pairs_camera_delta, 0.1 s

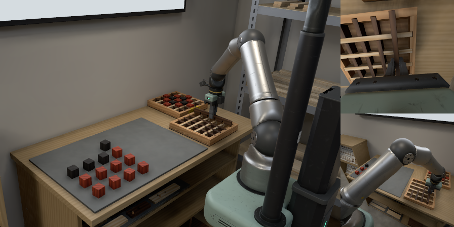R 211 12 1679, -7 91 40, 66 -26 70, 11. Camera 1530, 6 -91 -40

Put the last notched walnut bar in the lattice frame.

position x=+0 y=+3 z=+1 grip=-11
